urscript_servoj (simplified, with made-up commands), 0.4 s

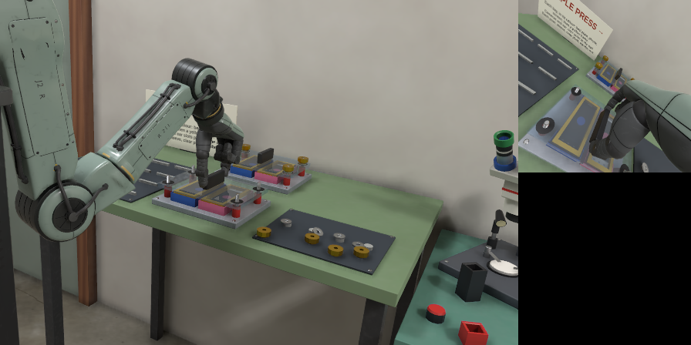R joints 25 1 131 10 -95 -12, 500 -139 71, 1 0 -100, 99 -17 1, 47, tips 20 11 148, 20 101 150, 8 54 76, -14 52 67. Torso joints 601. Camera -491 -542 431, 91 27 -31, 31 -95 8
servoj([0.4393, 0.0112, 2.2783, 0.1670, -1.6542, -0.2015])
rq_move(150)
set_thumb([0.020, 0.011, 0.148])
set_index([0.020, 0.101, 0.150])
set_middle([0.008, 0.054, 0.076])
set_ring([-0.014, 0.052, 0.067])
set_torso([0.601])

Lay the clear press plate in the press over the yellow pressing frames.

servoj([0.4410, 0.0083, 2.2772, 0.1681, -1.6506, -0.2033])
rq_move(143)
set_thumb([0.020, 0.009, 0.148])
set_index([0.020, 0.103, 0.150])
